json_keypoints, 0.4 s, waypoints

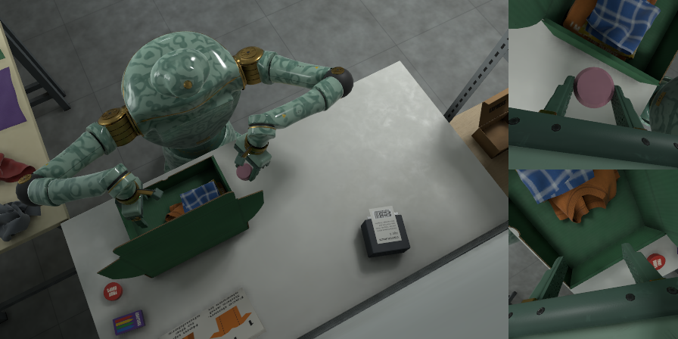R 428 -275 981, 12 -1 -99, 94 -32 11, 80. L 450 61 961, 10 -36 -93, -97 -26 0, 53. Base. Camera 931 -92 2210, -35 13 -93, 46 89 -5
{"right": {"points": [413.7, -274.7, 1100.4, 380.7, -259.2, 975.6, 474.7, -291.5, 986.8]}, "left": {"points": [438.5, 103.8, 1072.5, 414.7, 51.2, 961.2, 485.2, 69.9, 961.2]}, "base": [0.0, 0.0, 0.000]}

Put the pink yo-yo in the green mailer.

{"right": {"points": [413.7, -277.0, 1099.7, 380.7, -261.2, 974.9, 474.7, -293.6, 986.1]}, "left": {"points": [438.4, 101.6, 1072.7, 416.0, 49.5, 961.3, 484.0, 67.6, 961.3]}, "base": [-3.4, -68.2, 0.000]}
